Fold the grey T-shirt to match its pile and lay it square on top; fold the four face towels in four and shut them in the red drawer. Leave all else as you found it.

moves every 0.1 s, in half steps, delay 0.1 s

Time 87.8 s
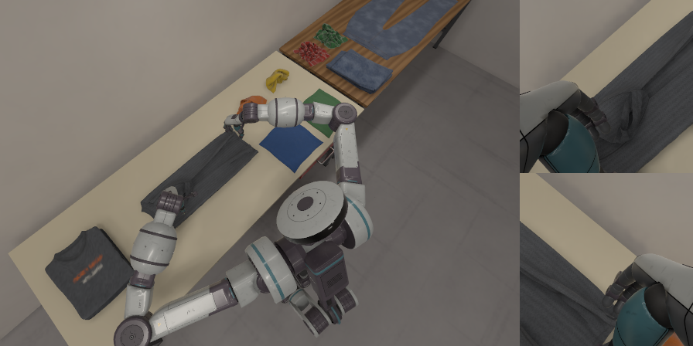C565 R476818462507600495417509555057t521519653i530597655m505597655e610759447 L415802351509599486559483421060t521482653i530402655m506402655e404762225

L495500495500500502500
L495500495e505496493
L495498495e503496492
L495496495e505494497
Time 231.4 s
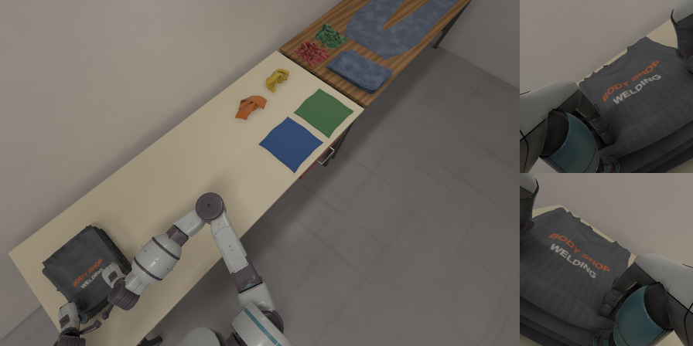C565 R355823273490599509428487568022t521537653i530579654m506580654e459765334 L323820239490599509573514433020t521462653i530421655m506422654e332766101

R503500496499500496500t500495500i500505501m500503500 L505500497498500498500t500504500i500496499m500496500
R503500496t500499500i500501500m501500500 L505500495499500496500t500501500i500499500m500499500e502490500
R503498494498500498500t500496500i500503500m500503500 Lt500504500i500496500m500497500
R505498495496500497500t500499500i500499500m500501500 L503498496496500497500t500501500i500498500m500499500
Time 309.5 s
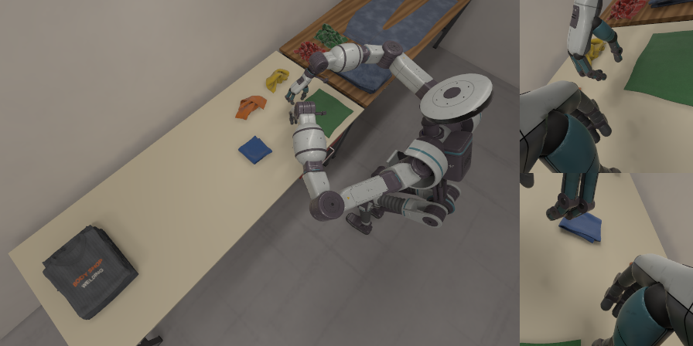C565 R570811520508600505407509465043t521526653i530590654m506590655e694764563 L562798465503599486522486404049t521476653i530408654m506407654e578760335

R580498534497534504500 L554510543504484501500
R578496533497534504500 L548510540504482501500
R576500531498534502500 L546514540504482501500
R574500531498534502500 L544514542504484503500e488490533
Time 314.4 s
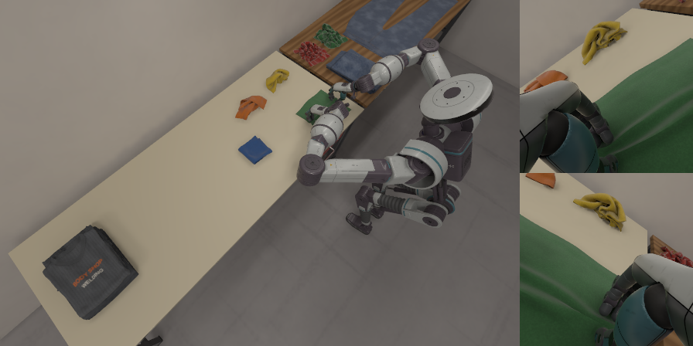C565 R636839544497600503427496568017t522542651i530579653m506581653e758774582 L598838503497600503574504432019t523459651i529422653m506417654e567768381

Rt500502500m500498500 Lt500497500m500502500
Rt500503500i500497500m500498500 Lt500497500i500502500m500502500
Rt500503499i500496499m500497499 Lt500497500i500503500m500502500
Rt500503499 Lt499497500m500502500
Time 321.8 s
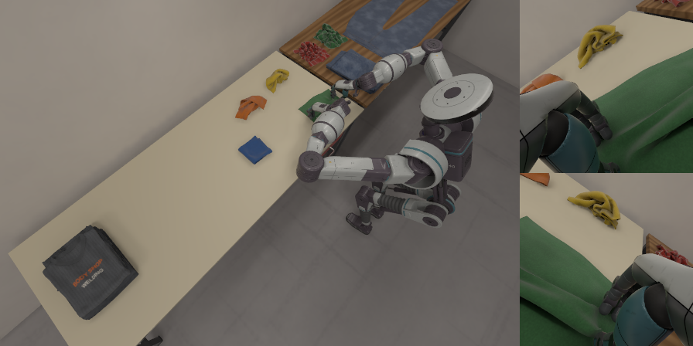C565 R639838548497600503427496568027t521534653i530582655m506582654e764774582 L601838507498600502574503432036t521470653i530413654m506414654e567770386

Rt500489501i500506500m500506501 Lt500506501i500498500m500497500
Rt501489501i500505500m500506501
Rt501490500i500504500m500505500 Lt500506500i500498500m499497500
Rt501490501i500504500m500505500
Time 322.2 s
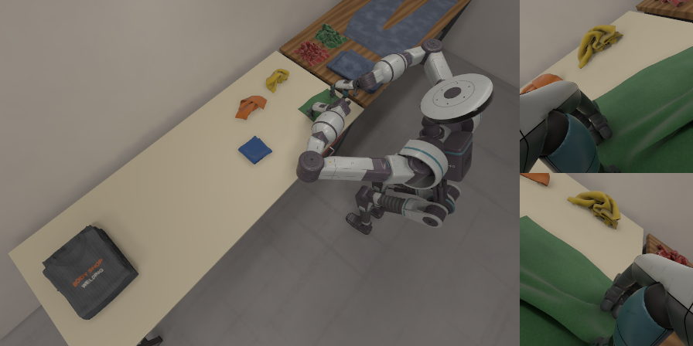C565 R639838548497600502427496568040t521528653i530589655m506588655e764774582 L601838507498600502574503432041t521473653i530412654m506412654e567770386

Rt501490500i500505499m500505499 Lt500506500i500498500m500498500
Ri500504500m500505500
Rt501489500i500505500m500505500 Lt501506500i500498500m500498500
Li500498500
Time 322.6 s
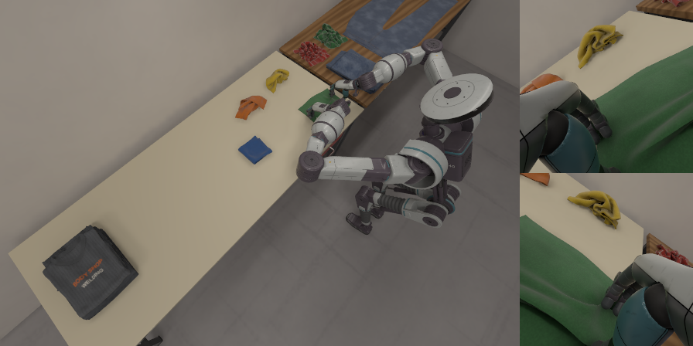C565 R639838548497600502427496568049t521524653i530593654m506593654e764774582 L601838507498600502574503432045t521475653i530410654m506410654e567770386

Rt500501500i500499500m500501500 Lt501505501
Rt501509500i500494500m500496500 Li500498500
Rt501514499i500491499m500494499 Lt500498500i500501500m500501500
Lt500492499i500505500m500502500
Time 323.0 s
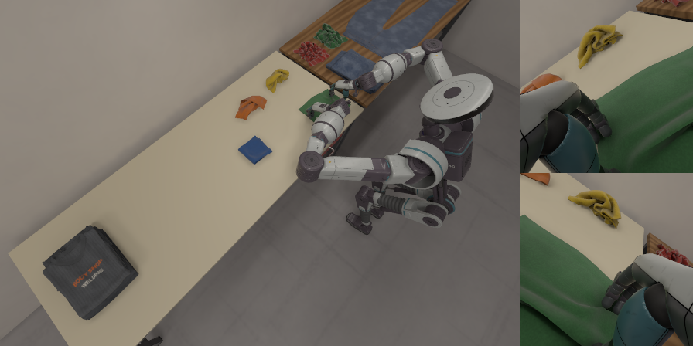C565 R639838548497600502427497568051t521523653i530594654m506595654e764774582 L601838507498600502574503432049t522478653i530409654m505409654e567770386

Rt501509499i500495500m500497500 Lt501488498i500508499m500504499
Rt500503500i500498500m500498500 Lt501489499i500507499
Rt500500501i500500501
Rt500497501i500502500m500501500 Lt500500501i500499500m500500501
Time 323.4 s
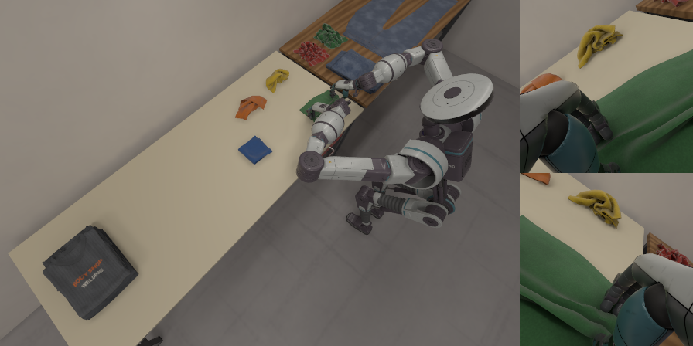C565 R639839548497600502427497568034t522534652i530586654m506590654e764774582 L601838507498600502574503432034t522468652i530415654m505412653e567770386

Rt500492501i500505501m500503501 Lt499506501i500494501m500497501
Rt500489501i500507500m500505501 Lt499510501i500492501m500495501
Rt500488501 Lt499510501i500493501
Rt500488501i500503500 Lt499510501i500495500
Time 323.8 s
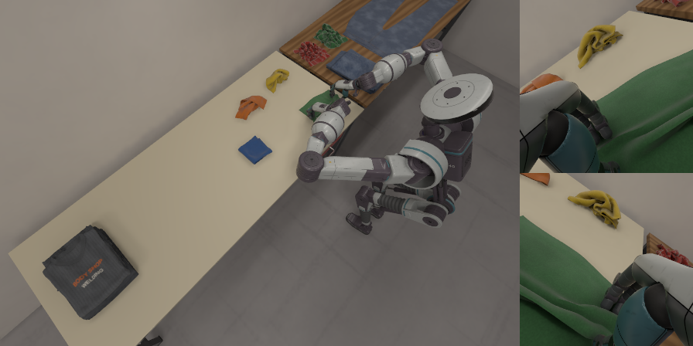C565 R639838548497600502427496568040t521531652i530591655m506592654e764774582 L601838507498600502574503432038t522469652i530411654m505410654e567770386

Rt500488501 Lt500508501
Rt500489501 Lt500507501i500498500
Rt501490501 Li500500501
Rt501491501 Li500501500
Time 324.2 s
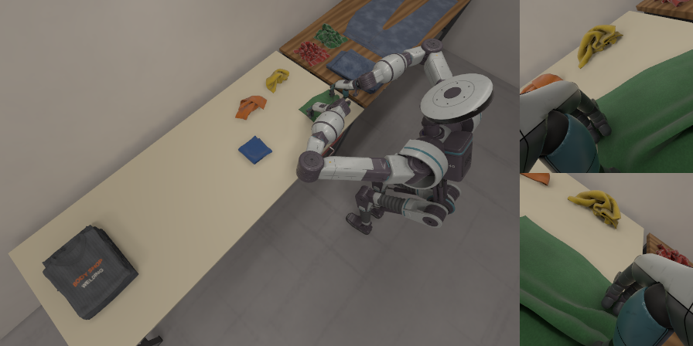C565 R639838548497600502427497568050t521523653i530594655m506594655e764774582 L601838507498600502574503432049t521476653i530407654m505408654e567770386

L500506500
hold
Rt501494501
R502512500500500500500t501492501i500502500m500503500 Lt501503500
R500512502498500498500i500503500
R497512504498500498500 Lt501502500
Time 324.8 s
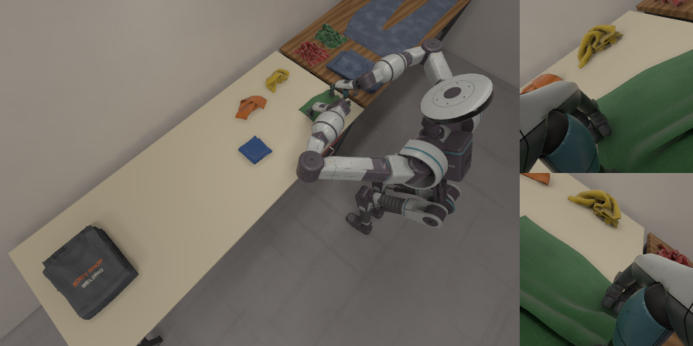C565 R639838548498600502427497568056t521519653i530595655m506596655e764774582 L601838507498600502574503432049t521478653i530408654m505408654e567770386

R495512505498500498500t501491500i500504500m500503500
R495510505498500498500i500502500m500502500
R495510505498500498500t501490500i500505500m500505500 Lt501501500
R497510506t501493500i500502500m500503500e496496499
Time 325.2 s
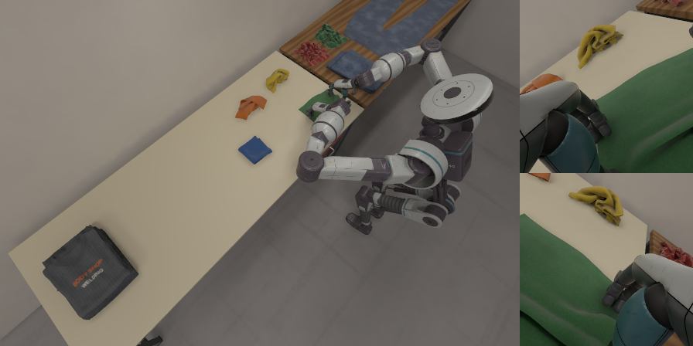C565 R638839549501600499426501568065t521513653i530599655m506599655e762774582 L601838507498600502574503432050t521478653i530408654m505408654e567770386

R497508506t501492499i500505500m500506500
R497508506t501494499i500505500m500506500 Lt501500500
R495508505t501492499i500508500m500509500 Lt501495500i500503500m500502500
R495508505t501495500m500506500 Lt501490499i500506499m500503499
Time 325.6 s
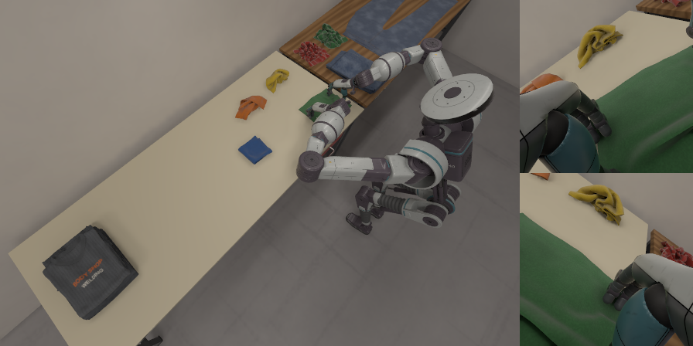C565 R638839550501600499426501568078t522506653i530604655m506605654e761773582 L601838507498600502574503432049t521477653i530408654m505408654e567770386

R495508505t501493500i500508500m500508500 Lt501488498i500507499m500504499
R495508505t501495500m500506500 Lt500492499
Rt500497500i499505500m500505500 Lt500498500i500501500m500502500
Rt500501501i500502500m500502500 Lt500502501
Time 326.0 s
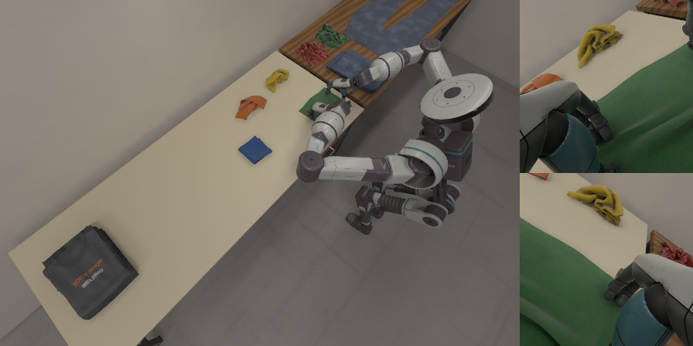C565 R636839551501600499427501568091t522501653i530613655m506613654e761773582 L601838507498600502574503432034t522467652i530415653m505412653e567770386

Rt500509501i500496500m500498500 Li500499501m500501501
Rt500514501i500492500m500495500 Lt500503501
Rt500516500i500491500m500494500
Lm500501500
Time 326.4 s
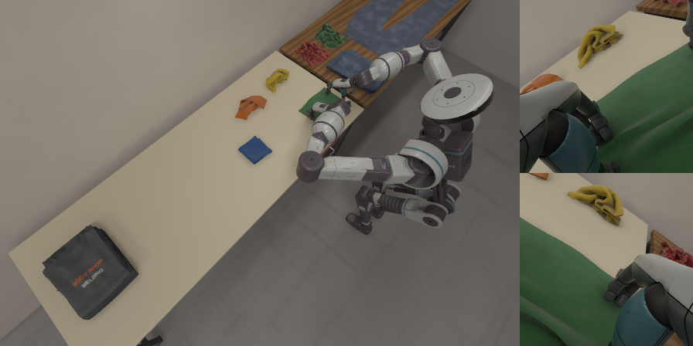C565 R637839550501600499427501568082t521506653i530608655m506610654e761773582 L601838507498600502574503432034t522468652i530414654m506413654e567770386

Rt501511500i500495500m500495500
Rt501507500i500496500m500495500 Lm500501500
Rt500504500
Rm500497500
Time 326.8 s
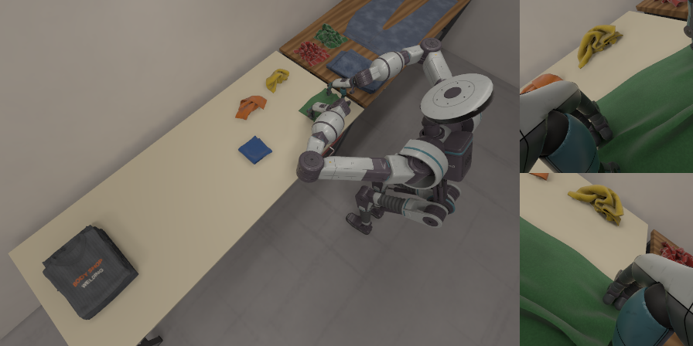C565 R637839550501600499427502568068t521514653i530602655m506604654e761773582 L601838507498600502574503432034t522468652i530414654m506413654e567770386

hold
R500502502 L498500500
R500480502503500505500t501500500i500502500m500501500 L498480502t499503501i500499500m500499500e500482500
R500460502505500507500t500499500 L495460505t499504501i500498500m500498500e500472500
R498458502505500505500t500496500i500504500m500503500 L494460509t500504500i500497500m500497500e500474502
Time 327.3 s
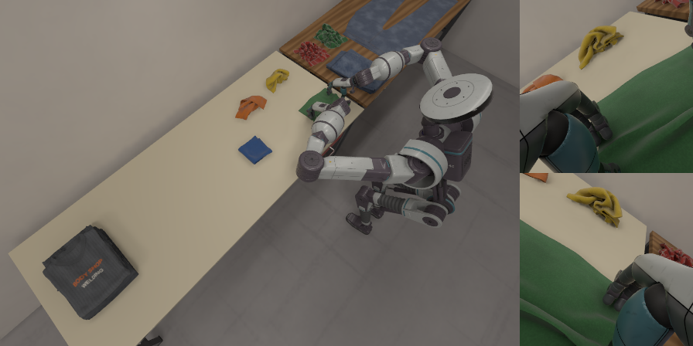C565 R636836551500600500427500568067t521515653i530602655m506603654e761773582 L601835507498600502574503432037t522471653i530413654m506413654e567769386

R497472504506500503500t500499500i500499500m500499501 L492474511t500502500i500498500
R490488509 L487490514
R486494514t500503500i500498500m500498500 L481494517
R483498515t500505500i500496500m500496500 L478498521
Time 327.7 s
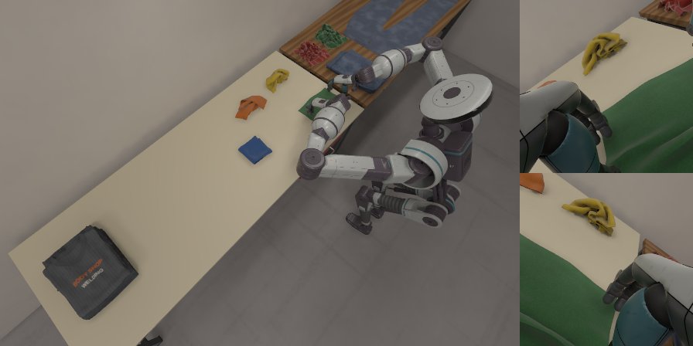C565 R635831552498600503427496568069t521513653i530602655m506602655e762771582 L599830510498600502574503432042t521473653i530411654m506411654e567765387

R483498517t500503500i500499500m500499500e494494501 L478498523m500501500
R481498517t500506500i500496500m500497500e490494500 L478498523
R478498521t500502500m500497500e490496500 L476500524t500499500m501500500
R478500521t500504500i500495500m500495500e490500500 L473500528i500501500m500501500
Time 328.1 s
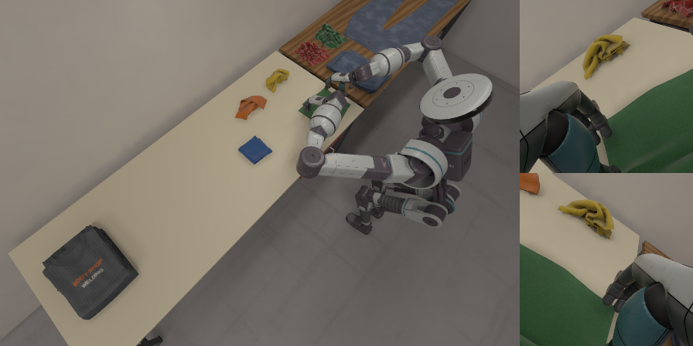C565 R631831556498600503427497568060t521518653i530599655m506600655e760770582 L594830514498600502574503432042t521473653i530411654m506411654e567765389

R478504523t500505500i500494500m500494500e490502500 L471504530
R478518525t500504500m500495500e488508500 L466516531
R478528523t500503500i500495500m500495500e486514500 L467524529
R486522514500500502500t500503500i500495500m500495500e496510501 L479520519m500499500
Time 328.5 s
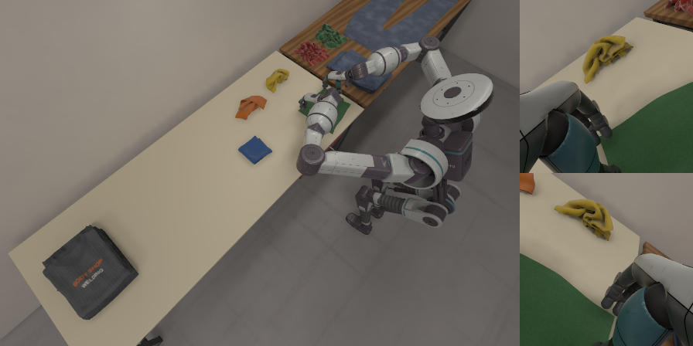C565 R627833560498600503427497568050t522523653i530593655m506593655e757770582 L588832520498600502574503432040t521472653i530412654m506412654e567766393

Rt500504500
Rt500504500
Ri500497500m500498500
Rt500506499i500495499m500497499
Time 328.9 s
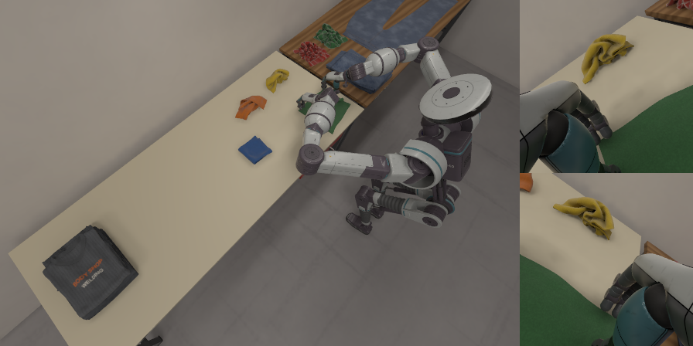C565 R626834561497600503427496568041t522527653i530588655m506589655e756771582 L586833522498600502574503432040t521472653i530412654m506411654e567767394

Rt499500500i500499500m500499500
R498502502t500499500i500502500m500501500 L500504500
L500504500
R500502500
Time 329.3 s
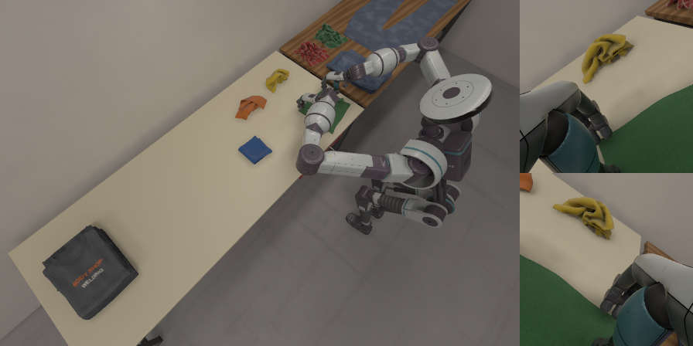C565 R625835562497600503427496568039t521528653i530587655m506588654e756772582 L586834522498600502574503432040t521472653i530412654m506411654e567767394

hold
hold
hold
R502508500 L502508502
R502518500 L503518505
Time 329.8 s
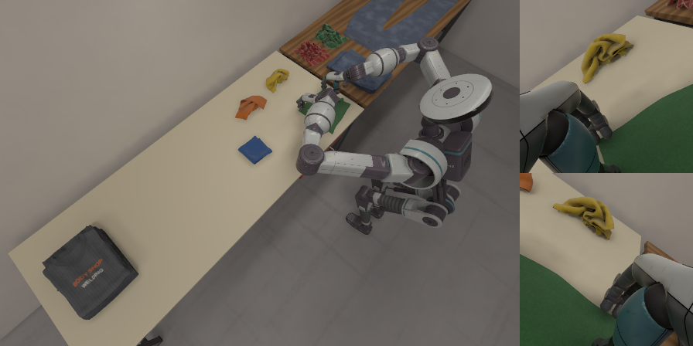C565 R626835561497600503427496568040t522527653i530588655m506588654e756772582 L586834522498600502574503432040t521472653i530412654m506411654e567768394

R502522500 L504522503
R500518500 L500516502
R500514500 L500514500e500500500
R500512500 L500514500
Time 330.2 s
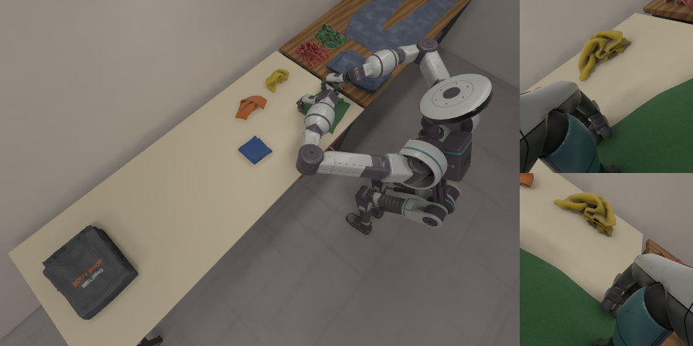C565 R626839562497600503427496568040t522527653i530588655m506588654e756774582 L587837523498600502574503432040t521472653i530412654m506411654e567770395

R500510500
hold
Lm500501500
hold
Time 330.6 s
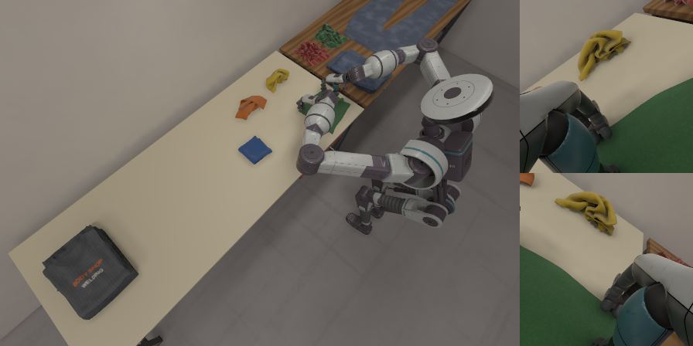C565 R626839561497600502426496568039t521528653i530588655m506588654e756774582 L587838523498600502574503432040t521472653i530412654m506411654e567769395

Rt500501501i500498500m500498500 Lt501499500i500501500
Rt500501500m500499500 Lt501498500
Rt501506499i500496499m500498499 L498510500t501493499i500504500m500502500
Rt501511498i500493499m500496499 Lt501489498i500506499m500503499
Rt501511498i500493499 Lt501488498i500507499m500504499
Rt501508499 Li500506499
